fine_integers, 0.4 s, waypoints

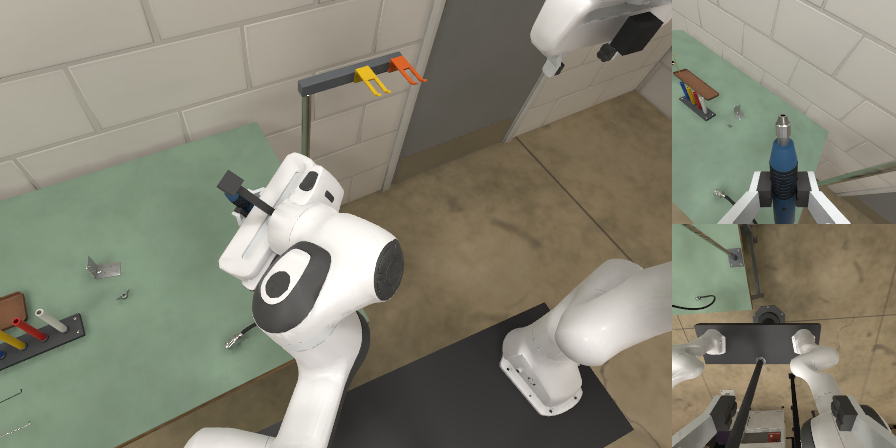R 320 -204 720, 0 0 -100, 0 -100 0, 80. L 397 251 504, 81 39 -45, 55 -77 32, 18. Camera 15 313 1070, 45 -27 -85, -40 -91 7
31991,-20373,71997,31409,-13,-1,8000,39716,25070,50449,-24256,-10422,-16231,1800

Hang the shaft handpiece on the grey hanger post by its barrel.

32011,-20341,71994,31414,-6,-1,8000,40786,14835,59554,-23257,-4771,-19936,4
